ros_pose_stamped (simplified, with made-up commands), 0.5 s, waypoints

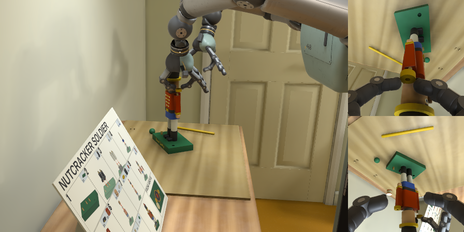R 443 -360 250, 28 42 -86, -84 55 0, 45, tips 0 -33 129, 23 102 129, 0 30 131, -23 102 129. L 533 -166 229, -4 -36 -93, 100 3 -5, 15, tips 0 19 129, 23 -90 138, 0 -14 130, -23 -90 139. Base. Camera 668 1179 590, -8 -94 -32, -100 8 2
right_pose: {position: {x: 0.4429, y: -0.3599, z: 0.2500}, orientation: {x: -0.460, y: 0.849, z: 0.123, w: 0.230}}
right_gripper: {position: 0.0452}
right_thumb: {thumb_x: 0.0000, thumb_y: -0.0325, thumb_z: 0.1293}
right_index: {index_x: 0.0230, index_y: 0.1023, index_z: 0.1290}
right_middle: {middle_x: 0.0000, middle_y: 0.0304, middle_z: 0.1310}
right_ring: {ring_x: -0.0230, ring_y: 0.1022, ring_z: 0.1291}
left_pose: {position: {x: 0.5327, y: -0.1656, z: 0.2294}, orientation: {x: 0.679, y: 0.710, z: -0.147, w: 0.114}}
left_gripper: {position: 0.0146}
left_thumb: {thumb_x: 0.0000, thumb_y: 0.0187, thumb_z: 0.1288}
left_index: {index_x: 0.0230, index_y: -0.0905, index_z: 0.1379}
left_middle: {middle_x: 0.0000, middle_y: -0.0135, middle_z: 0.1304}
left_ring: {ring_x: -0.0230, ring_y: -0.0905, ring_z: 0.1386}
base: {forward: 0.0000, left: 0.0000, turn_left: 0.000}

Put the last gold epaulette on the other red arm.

right_pose: {position: {x: 0.4430, y: -0.3603, z: 0.2500}, orientation: {x: -0.460, y: 0.849, z: 0.124, w: 0.230}}
right_gripper: {position: 0.0454}
right_thumb: {thumb_x: 0.0000, thumb_y: -0.0328, thumb_z: 0.1295}
right_index: {index_x: 0.0230, index_y: 0.1025, index_z: 0.1289}
right_middle: {middle_x: 0.0000, middle_y: 0.0301, middle_z: 0.1309}
right_ring: {ring_x: -0.0230, ring_y: 0.1018, ring_z: 0.1296}
left_pose: {position: {x: 0.5366, y: -0.1717, z: 0.2205}, orientation: {x: 0.676, y: 0.711, z: -0.161, w: 0.109}}
left_gripper: {position: 0.0000}
left_thumb: {thumb_x: 0.0000, thumb_y: 0.0095, thumb_z: 0.1248}
left_index: {index_x: 0.0230, index_y: -0.0820, index_z: 0.1433}
left_middle: {middle_x: 0.0000, middle_y: 0.0000, middle_z: 0.1237}
left_ring: {ring_x: -0.0230, ring_y: -0.0826, ring_z: 0.1428}
